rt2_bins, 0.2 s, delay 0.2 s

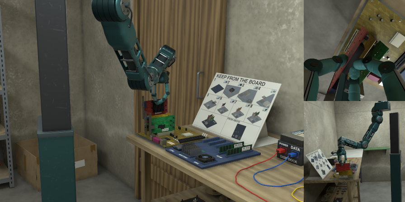R 365 418 144, 0 1 -100, 27 -96 0, 7, tips 0 -21 153, 6 4 148, -6 3 151. Base. Camera -142 -1293 522, 26 94 -21, 96 -27 0

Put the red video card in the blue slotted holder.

0 145 98 131 128 128 128 220 128 128 128 128 128 128 128 128 128 128 128 128
